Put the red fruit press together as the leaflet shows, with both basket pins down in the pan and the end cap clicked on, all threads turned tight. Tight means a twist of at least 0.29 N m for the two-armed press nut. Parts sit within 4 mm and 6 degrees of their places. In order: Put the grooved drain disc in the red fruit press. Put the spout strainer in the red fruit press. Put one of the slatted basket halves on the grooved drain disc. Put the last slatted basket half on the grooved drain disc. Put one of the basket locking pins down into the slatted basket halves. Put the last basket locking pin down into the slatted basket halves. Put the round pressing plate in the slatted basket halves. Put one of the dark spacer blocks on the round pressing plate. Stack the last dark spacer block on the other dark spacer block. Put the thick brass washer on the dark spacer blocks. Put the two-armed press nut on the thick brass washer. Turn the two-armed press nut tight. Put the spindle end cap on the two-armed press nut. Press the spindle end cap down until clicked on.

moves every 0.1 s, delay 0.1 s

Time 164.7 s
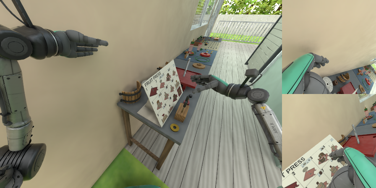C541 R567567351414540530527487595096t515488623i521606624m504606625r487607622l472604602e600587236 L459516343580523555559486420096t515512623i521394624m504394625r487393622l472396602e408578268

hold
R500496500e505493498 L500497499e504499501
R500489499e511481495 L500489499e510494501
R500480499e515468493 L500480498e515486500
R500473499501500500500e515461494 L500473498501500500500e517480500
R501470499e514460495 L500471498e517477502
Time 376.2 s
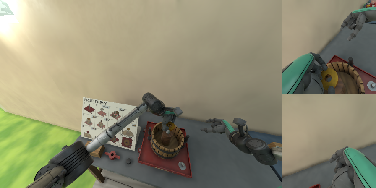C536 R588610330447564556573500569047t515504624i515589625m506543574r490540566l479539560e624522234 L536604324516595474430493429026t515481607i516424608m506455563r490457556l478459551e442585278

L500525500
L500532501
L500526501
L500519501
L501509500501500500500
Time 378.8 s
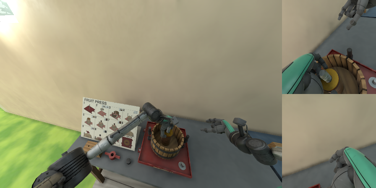C536 R588610330447564556573500569047t515504624i515589625m506543574r490540566l479539560e623522234 L536618324515595474430492429038t515490614i515416615m506456577r490460565l478461559e441588274

L485481514m500500497
L481477519
L479478521
L480480520
L483485516
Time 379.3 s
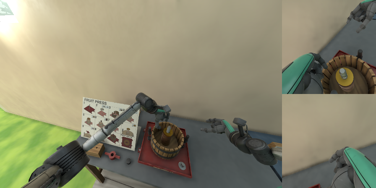C536 R589610330447564556573500569047t515504624i515589625m506543574r490540566l479539560e624522234 L528608332516595474430492429038t515490614i515416615m506456574r490460566l479461560e438584278

L488488511
L493493506
hold
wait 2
Lt500501501i500499501m500501501
Lt500505505i501494506m500500511
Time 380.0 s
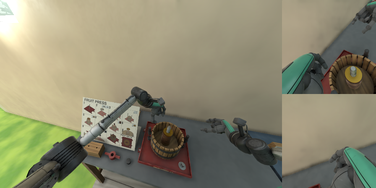C536 R588610330447564556573500569047t515504624i515589625m506543574r490540566l479539560e623522234 L523604336515595474430492429038t515490614i515416615m506456574r490460566l479461560e436582280

Lt503512509i504486509m499487533
Lt500518508i506482507m499456546
Lt498516504i507489504m501443536
L500500500t499510500m501455515
Lt499504499i503498499m501476501
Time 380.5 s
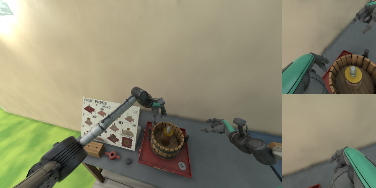C536 R588610330447564556573500569047t515504624i515589625m506543574r490540566l479539560e623522234 L523604336515595474430492429093t515510624i522396625m506408626r490460566l479461560e436582280

hold
hold
Lm500499500
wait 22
R507502494 L489496496500498500500t500490502i500503500m500506501
R516504487 L477492492501495500500t500484502i500509500m500512501e477503494
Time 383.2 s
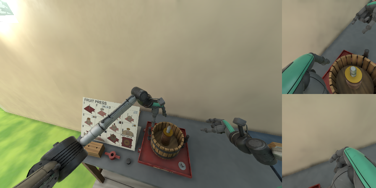C536 R588610330447564556573500569047t515504624i515589625m506543574r490540566l479539560e623522234 L523604336515595474430492429096t515512623i523398626m506394625r490460566l479461560e436582280

R526506479 L462489488502492500500t500485501i500508499m500512500e461503490
R531508475 L453488484502491500500t500490499m500511499e455504484
R534510473 L446491482501490500500t500498499i500506499m500505499e452506476
R533510474 L443496481501489500500t500498500m500505500
R526508479 L443505481502489500500t500495500i500501500m500501500
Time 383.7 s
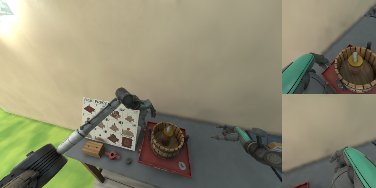C536 R601614321447564556573500569047t515504624i515589625m506543574r490540566l479539560e623517229 L505600330519596479440494420070t515494624i523410625m506410625r490460566l479461560e418584273

R518505485 L444514482502489500500t501487500i500502500m500505500r500500498l500500498
R510503492 L447523483501490500500t500499500i500501500m500501500r500500501l500501500
L450530484501491501500t500504500m500502500r500500501l500500501
R500500500 L455538485501492501500l500500501
L460543487501492501500
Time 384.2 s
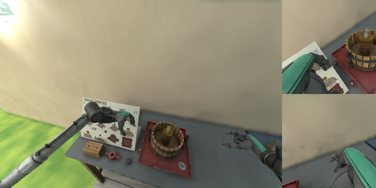C536 R610617314447564556573500569047t515504624i515589625m506543574r490540566l479539560e622516228 L478608322523596486456497410061t515490624i523413625m506413625r490460566l479461559e396585251

L463546488501493501500
L465547488502493501500
L466549488502494500500
L467549488501494500500
L471548490501494500500
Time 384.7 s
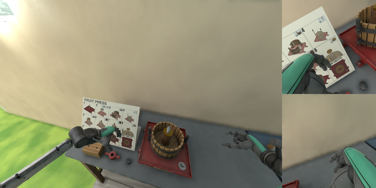C536 R610617314447564556573500569047t515504624i515589625m506543574r490540566l479539560e622516228 L459631316523597491468499405064t515493624i523413625m506414625r490460566l479461560e385581231

L478545492501495501500
L489538494
L498528497
L502515500
hold
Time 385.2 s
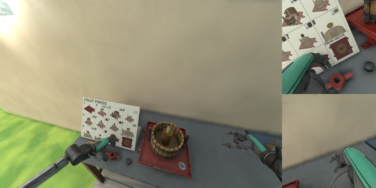C536 R610617314447564556573500569047t515504624i515589625m506543574r490540566l479539560e622516228 L450652312523597494474500404064t515493624i523413625m506414625r490460566l479461560e385582224

hold
hold
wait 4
L502506501t500494500i501505500m500505500
L505513501
L505517500500499499500i500505500m500505500
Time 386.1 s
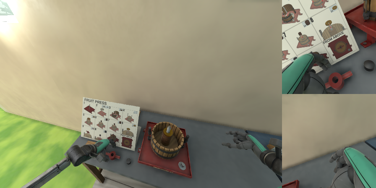C536 R610617314447564556573500569047t515504624i515589625m506543574r490540566l479539560e622516228 L450654313523597494474500404062t515492624i523415625m506415625r490460566l479461560e386583225

L504515499t500496500i500505500m500505500
L502510499t500496500i500505500m500505500
Lt500496500i500505500m500505500
Lt500496500i500505500m500505500
Lt500496500i500505500m500505500
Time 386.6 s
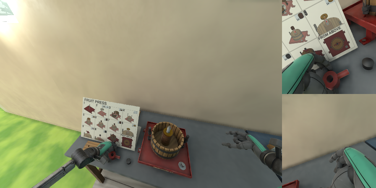C536 R609617314447564556573500569047t515504624i515589625m506543574r490540566l479539560e622516228 L452660313524597494475501403045t515484624i524423625m506423625r490460566l479461560e389587225

Lt500496500i500505500m500505500
Lt500501500i500505500m500504500
Lt500502500i500505500m500504500
Li500505500m501500500
Lt500498500i500501500m501500500
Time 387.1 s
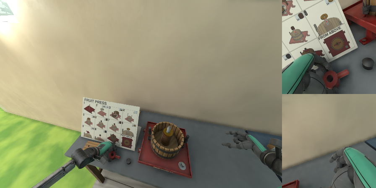C536 R610617314447564556573500569047t515504624i515589625m506543574r490540566l479539560e622516228 L452660313524597494475501403038t515483624i524431625m506430625r490460566l479461560e389587225

Lt501487498i499504498m500505498r500500499l500500499
Lt501478496i499508498m499509497r500500497l501500497
Lt501482497i499508498
L500499500t501481496i499510498m500509497r500500497l501499497
Lr500500497l501499497
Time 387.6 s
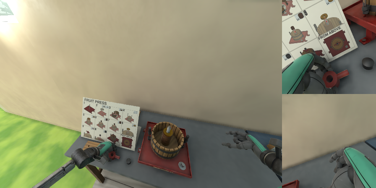C536 R610617314447564556573500569047t515504624i515589625m506543574r490540566l479539560e622516228 L452660313524597494475501403033t515480624i524432625m506431625r490460564l479461557e389587225

Lt502479495i498512497m500511497r500500497
L500495500t502478495m499512497r500500497l500500498
L500486500t502477494m499512496r500500497l500500498
L503474500500501500500t502476494i498512497l500500498
L509464498t502474493i498513496m500512495r500499498l500499498
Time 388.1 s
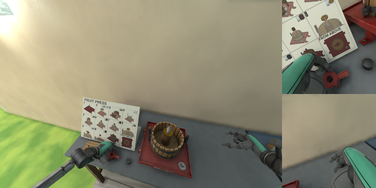C536 R610617314447564556573500569047t515504624i515589625m506543574r490540566l479539560e622516228 L452658312524597494475500403033t515480624i524433625m506432625r490460559l479460553e389586224

L519459496500503500500t503472492i498514495m500514494
L533461492500506500500t503471492i498515496r499499498
L543465490500508500500m500514495r499499499l500499499
L547467489499508500500
L547466490500508500500
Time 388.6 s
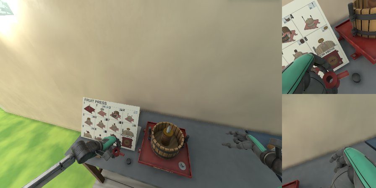C536 R610617314447564556573500569047t515504624i515589625m506543574r490540566l479539560e622516228 L464640309523597492467500405032t514480624i523434626m506432625r490459557l478459551e389585226

L547466491500508500500r500498499
L546467494500508500500
L546466498500508500500
L547465503500508499500
L547466507500508499500
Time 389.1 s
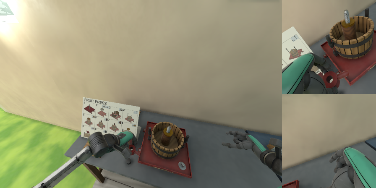C536 R610617314447564556573500569047t515504624i515589625m506543574r490540566l479539560e622516228 L487623306521597489455500411032t514480624i523434626m506432625r490457556l478458551e400594237

L546466512499508500500
L545466515499508500500
L543467519500508499500
L542468522500508499500
L541468524500508499500e534479546
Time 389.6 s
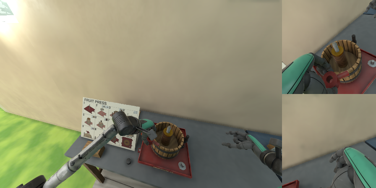C536 R609617314447564556573500569047t515504624i515589625m506543574r490540566l479539560e622516228 L510607311520597486442500418032t514480624i523434626m506432625r490457556l478458551e420596258

L542467525501508500500e530471547
L540471525501507500500e531471539
L537477524500506499500
L528490518500505499500
L514506509
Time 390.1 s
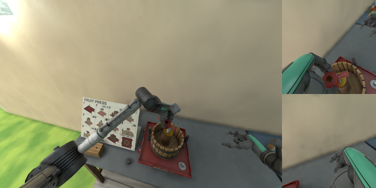C536 R609617314447564556573500569047t515504624i515589625m506543574r490540566l479539560e622516227 L531592323517597483432499427032t514480624i523434626m506432625r490457556l478458551e438583278

L503513503
L498510500
hold
hold
hold
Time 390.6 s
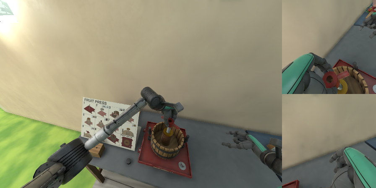C536 R610617314447564556573500569047t515504624i515589625m506543574r490540566l479539560e622516228 L535596326518597483430500429032t514480624i523434626m506432625r490457556l478458551e441583279

L502503497
L502507495501500500500
L502510495
L500510498
L500510499
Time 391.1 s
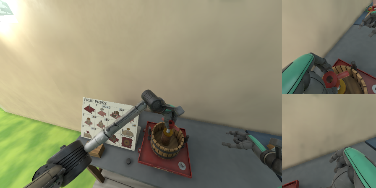C536 R609617314447564556573500569047t515504624i515589625m506543574r490540566l479539560e622516228 L536598324518597484430501429032t514480624i523434626m506432625r490457556l478458551e440584278

L499512500
L500513500
L500512500
L500507499
hold
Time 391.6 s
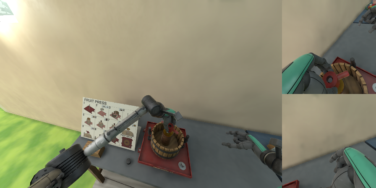C536 R609617314447564556573500569047t515504624i515589625m506543574r490540566l479539560e622516228 L536605324518597484430501429032t514480624i523434626m506432625r490457556l478458551e440586276

hold
hold
L500500500
L500502500
L499504500
L499504500
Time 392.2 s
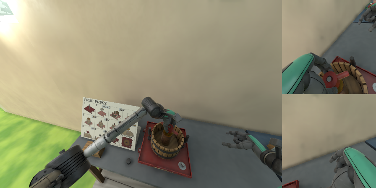C536 R609617314447564556573500569047t515504624i515589625m506543574r490540566l479539560e622516228 L536606324518597484430501428032t514480624i523434626m506432625r490457556l478458551e440587275

L499504500
L500504500
L500504500
L500499500
hold
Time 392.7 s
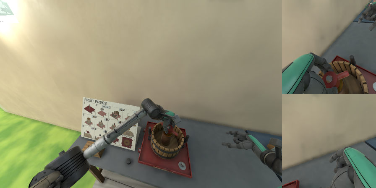C536 R610617314447564556573500569047t515504624i515589625m506543574r490540566l479539560e622516228 L536608324518597484430501428032t514480624i523434626m506432625r490457556l478458551e439588275

L500499500
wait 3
L500500500t502480496i499509497m500509497
Lt501495499i500502499m500502499
Lt500501500i500499500m500499500
Lt500501500i500499500m500499500
Lt500501500i499498500m500498500
Lt500502500i500498500m500498500
Lt500505500i500491500m500493500r500501502l500501501
